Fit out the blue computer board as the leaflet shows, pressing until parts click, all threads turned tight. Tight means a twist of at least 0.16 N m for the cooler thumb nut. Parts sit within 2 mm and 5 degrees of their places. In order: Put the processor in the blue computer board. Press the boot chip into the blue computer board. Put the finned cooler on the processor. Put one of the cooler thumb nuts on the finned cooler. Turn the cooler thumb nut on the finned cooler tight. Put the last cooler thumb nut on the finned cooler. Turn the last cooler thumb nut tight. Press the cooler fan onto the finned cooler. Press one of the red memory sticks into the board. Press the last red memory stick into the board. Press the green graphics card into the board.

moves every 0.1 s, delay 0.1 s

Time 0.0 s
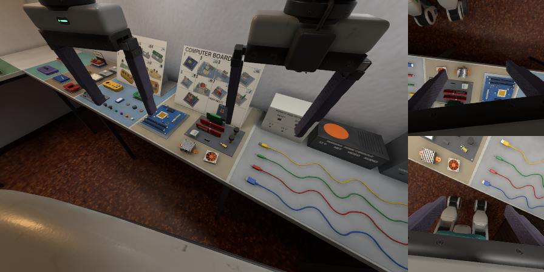C549 R528549299500600500596500474128e593494263 L451549315500600500404500526128e389482272 E515549

hold
B500500496
B499500487
B499500475
L501500500 B498500462
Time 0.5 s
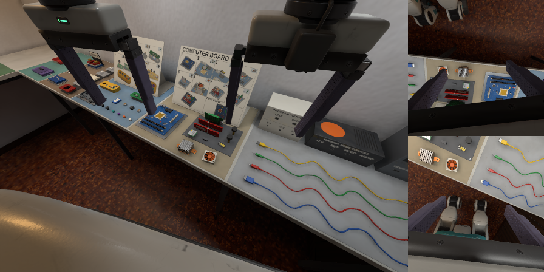C549 R528549299500600500596500474128e592494264 L451549315500600500404500526128e389482271 E515549

R501500500 B497500450
L501500500 B497500441
R501500499 B497500434
B496500429
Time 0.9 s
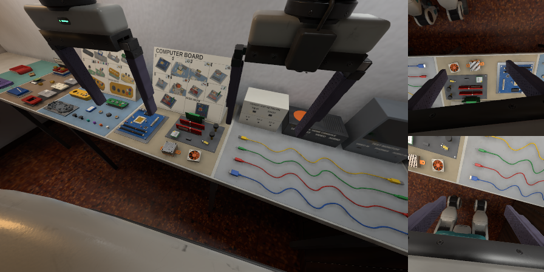C549 R528549299500600500596500474128e592494266 L452549315500600500404500526128e388481270 E515549

L501500500 B496501426
B496501425
B496500426
B496500429
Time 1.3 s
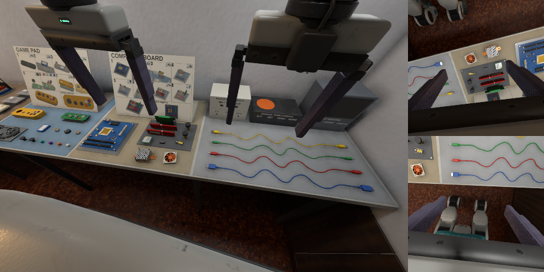C549 R528549299500600500596500474128e592494266 L452549315500600500404500526128e388481270 E515549

B496500435
B497500444
L499500500 B498500454
B498500464
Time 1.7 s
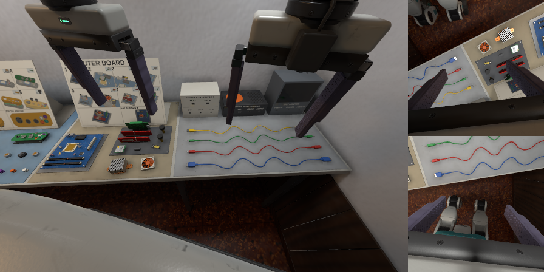C549 R528549299500600500596500474128e592494265 L452549315500600500404500526128e389481271 E515549

L499500500 B499500476
R499500500 B500500489
L498500500
R499500501
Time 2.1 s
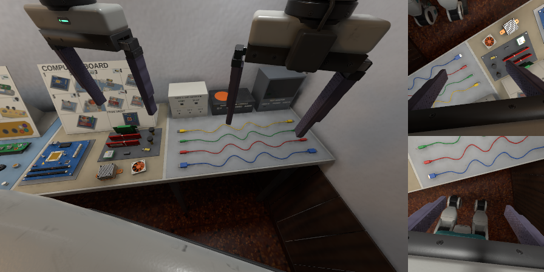C549 R528549299500600500596500474128e593494263 L451549315500600500404500526128e390481273 E515549

hold
hold
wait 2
E505499
E526497
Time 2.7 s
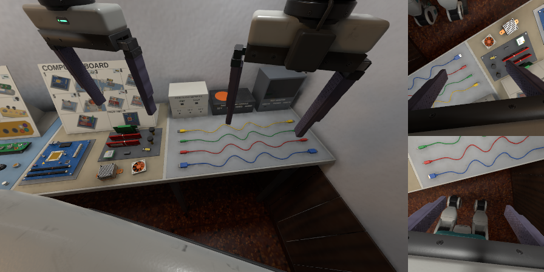C549 R528549299500600500596500474128e593494263 L451549315500600500404500526128e389482272 E515549

E555493
E578490
E581489
E562492
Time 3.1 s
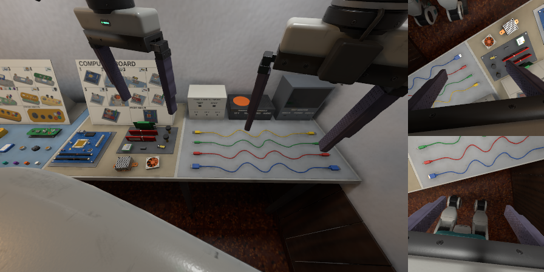C548 R540550292500600500590500456128e597495245 L468549322500600500410500544128e399482291 E525548

hold
hold
hold
hold
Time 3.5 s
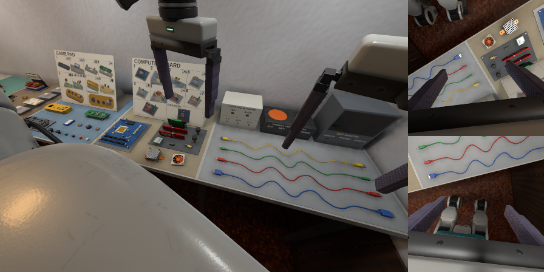C546 R552550281500600500579500438128e598495223 L488550325500600500421500561128e414483310 E537547

hold
hold
L499502501500498500484
L492510506500491500500
L484521512500481500460
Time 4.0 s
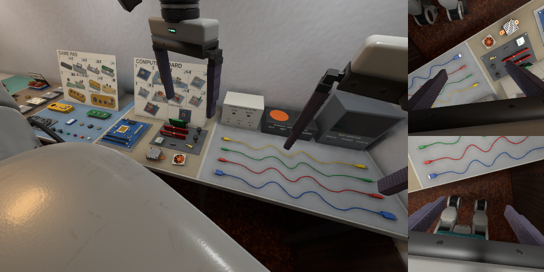C546 R553551281500600500578500438128e598495223 L488551326500600500420500559124e414483310 E538546

L476532517500470500469
L470540522500463500460
L467543524500460500500
L466545525500458500474
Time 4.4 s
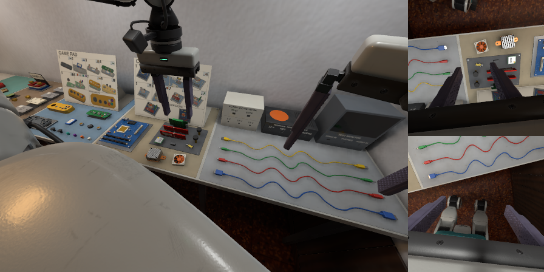C546 R553550281500600500578500438128e598495222 L476566334500600500401500516052e407489311 E538546

L465545525500458500500
L465545525501458501500e484519499
L466545526501457501500e489514499
L466545526501457501500e491513500
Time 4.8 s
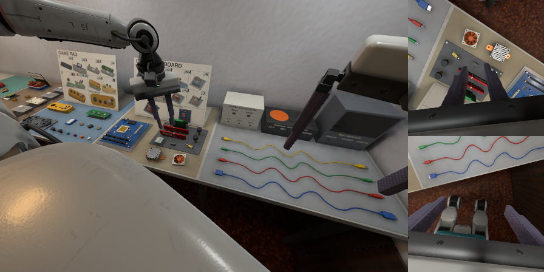C546 R553550281500600500578500438128e598495222 L462586345500600499411500454035e398499311 E538546

L467545525501458501500e494513503
L469545522500460500500e498512505
L476540517500466500500e501511507
L485532511501474501500e501511507
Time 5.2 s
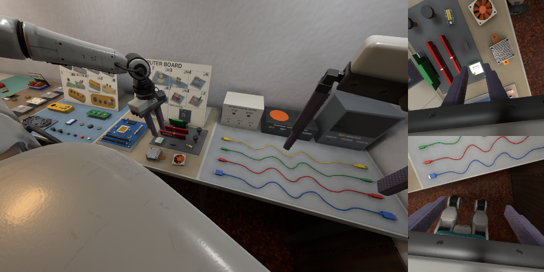C546 R553551281500600500578500438128e598495222 L448606355501600499454499411035e395506312 E538546

L493521506501486501500
L498511502501495500500
L500504501
hold
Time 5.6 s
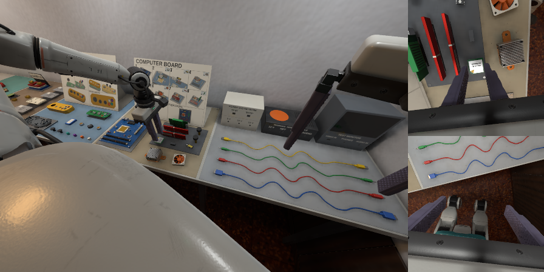C546 R553551281500600500578500438128e598495222 L445614357500600500472500404035e395510315 E538546

hold
hold
L500505500
L499511499
L499513499
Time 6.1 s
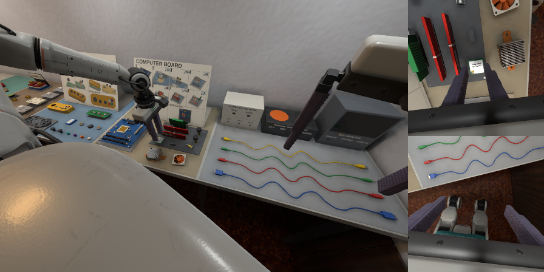C546 R553551281500600500578500438128e598495223 L445615358500600500472500404035e395510315 E538546

L500511500
L500506500
hold
hold
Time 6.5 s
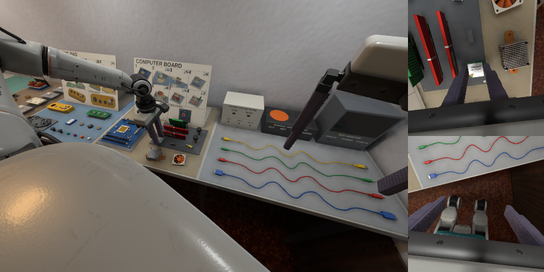C546 R553551281500600500578500438128e598495222 L445619357500600500472500404035e395513316 E538546

L500500500500500500492
hold
hold
hold
hold
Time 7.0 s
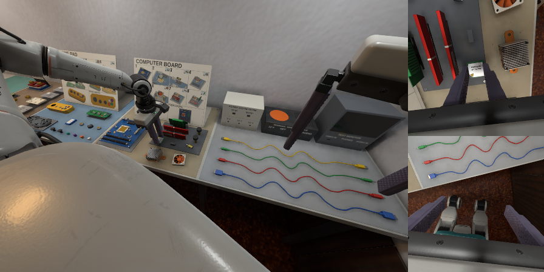C546 R553551281500600500578500438128e598495222 L445619357500600500472500404031e395513316 E538546

hold
L500500500500500500495
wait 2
L498487501500497500500
L493476503500491500500
L477476509500477500500
L460484515500464501500
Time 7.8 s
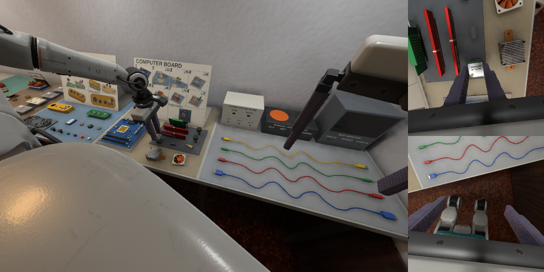C546 R553551281500600500578500438128e598495223 L442613358500600500482500402031e394509314 E538546

L450492519500458500500
L447498520500456500500
L446500520500455501500
L446500520500455501500
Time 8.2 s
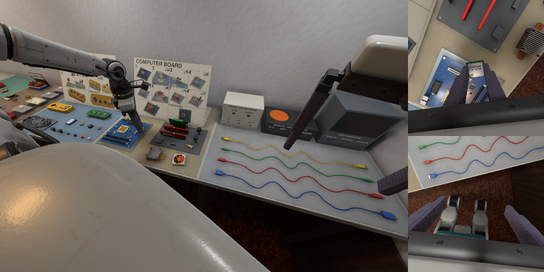C546 R553551281500600500578500438128e598495222 L421610367501600500545500411031e392504309 E538546

L447502520501456501500
L451505519501459501500
L462510514500466501500
L475514509500475501500
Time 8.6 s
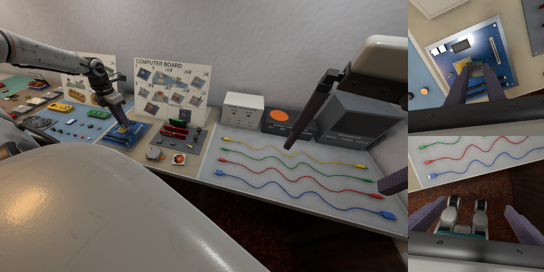C546 R553551281500600500578500438128e598495222 L399611375500600500590500456031e391506309 E538546

L488513505500487501500
L497509502
hold
hold
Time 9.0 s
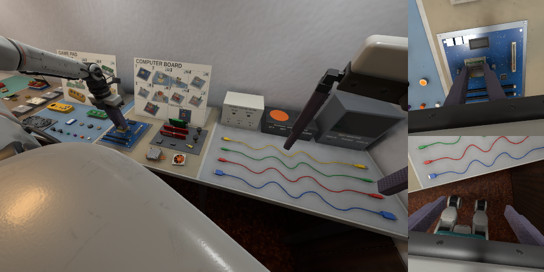C546 R553551281500600500578500438128e598495222 L394616377500600500596500472031e391511312 E538546

L500500500
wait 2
L500503500
L500505499499500500500
L500506499
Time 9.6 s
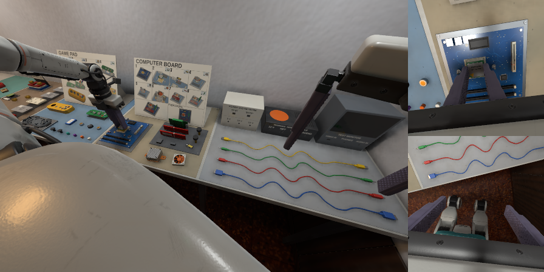C546 R553551281500600500578500438128e598495222 L394616377500600500596500471031e391512312 E538546

L500505500
L500503500
hold
hold
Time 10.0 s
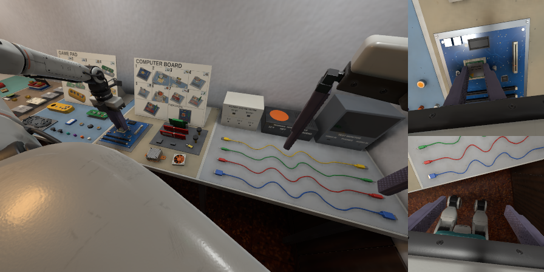C546 R553551281500600500578500438128e598495223 L394618377500600499596500472031e391513312 E538546

L500501500500500500510
L500501500500500500507
hold
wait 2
L500501500
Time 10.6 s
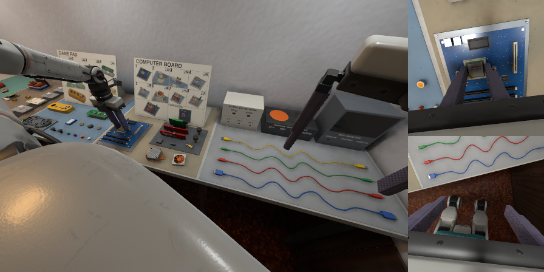C546 R553551281500600500578500438128e598495223 L394618377500600499596500472038e391513313 E538546

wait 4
L504488499500495500497e504488499
L511475497500490500494e508475496
L527472492500484500500
L545478485500478500495
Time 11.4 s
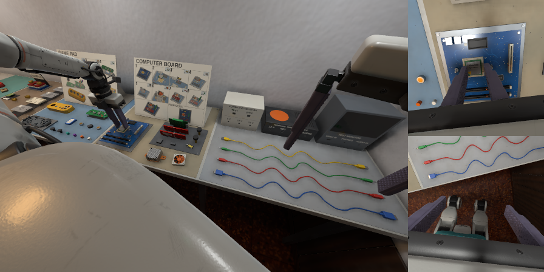C546 R553551281500600500578500438128e598495222 L396613376500600499598500479032e393508311 E538546

L555487483500475500500
L559494482500474500495
L560499481500474499500
L560500481500474499500
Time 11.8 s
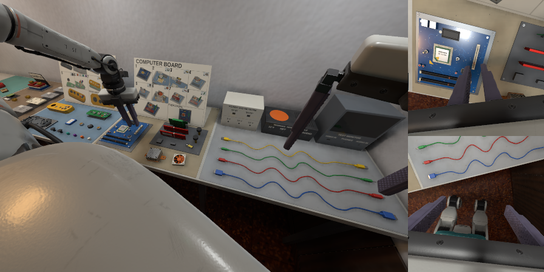C546 R553550281500600500578500438128e598495223 L419607369499600500599501514022e402494311 E538546

L560500482500474499500
L561500481499474499500e530489510
L561500481499474499500e519499510
L560500482500473499500e516503511
